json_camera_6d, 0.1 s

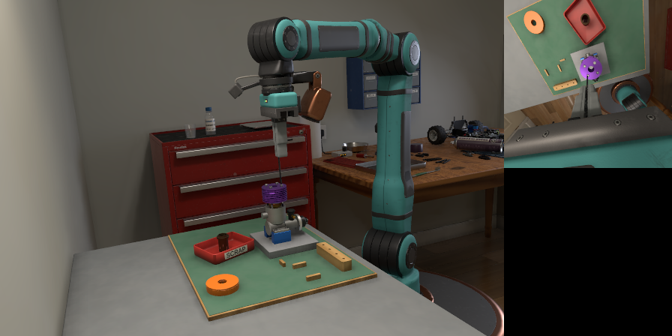R 61 -36 895, 8 98 20, -25 -17 95, 2. Camera 372, -8 -98 -20
{"arm": {"position": [0.061, -0.036, 0.895], "rotation": [-0.964, 0.126, -0.232, -0.252, -0.171, 0.953], "gripper": 0.002}}

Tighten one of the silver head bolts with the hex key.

{"arm": {"position": [0.062, -0.032, 0.894], "rotation": [-0.996, 0.087, -0.029, -0.046, -0.203, 0.978], "gripper": 0.000}}
